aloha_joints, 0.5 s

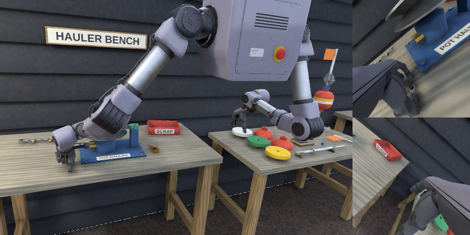R joints -27 6 129 3 -65 4, 330 -290 143, 0 0 -100, 100 0 0, 96, tips 15 -12 123, 26 105 124, 5 106 125, -16 106 122, -40 102 103. L joints -9 39 71 58 -31 -24, 374 562 -2, 0 0 -100, -100 1 0, 18, tips 15 -24 108, 23 -70 109, 5 -43 74, -11 -40 66, -27 -38 59. Torso joints 578. Base. Camera -671 551 580, 86 -40 -31, -40 -92 8
[-0.165, 0.680, 1.245, 1.009, -0.535, -0.415, 0.19, 0.015, -0.024, 0.108, 0.023, -0.070, 0.109, 0.005, -0.043, 0.074, -0.011, -0.040, 0.066, -0.027, -0.038, 0.059, -0.464, 0.112, 2.245, 0.055, -1.134, 0.077, 1.00, 0.015, -0.012, 0.123, 0.026, 0.105, 0.124, 0.005, 0.106, 0.125, -0.016, 0.106, 0.122, -0.040, 0.102, 0.103, 0.578, 0.000, 0.000, 0.000]

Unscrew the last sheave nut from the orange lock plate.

[-0.299, 0.821, 1.475, 0.967, -0.563, -0.199, 0.12, 0.016, -0.024, 0.108, 0.023, -0.066, 0.109, 0.005, -0.043, 0.075, -0.011, -0.040, 0.067, -0.027, -0.038, 0.060, -0.463, 0.110, 2.244, 0.054, -1.134, 0.075, 1.00, 0.015, -0.012, 0.123, 0.026, 0.105, 0.124, 0.005, 0.106, 0.125, -0.016, 0.106, 0.122, -0.040, 0.102, 0.103, 0.578, 0.000, 0.000, 0.000]
